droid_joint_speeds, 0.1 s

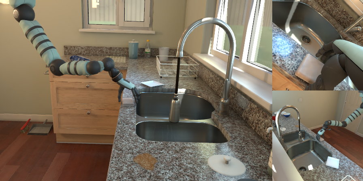R joints 27 35 71 -50 -65 20, 619 -170 936, 0 0 -100, 100 9 0, 79, tips 15 0 124, 25 94 125, 5 94 125, -15 94 122, -38 93 108. Torso joints 421. Base. Camera 663 -1462 1394, 0 96 -30, 100 1 3

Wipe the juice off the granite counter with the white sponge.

[-0.01, -0.03, -0.01, 0.07, 0.02, -0.07, 0.18, 0.000, 0.000, 0.000, 0.000, 0.000, 0.000, 0.000, 0.000, 0.000, 0.000, 0.000, 0.000, 0.000, 0.000, 0.000, 0.017, 0.000, 0.000, 0.00]
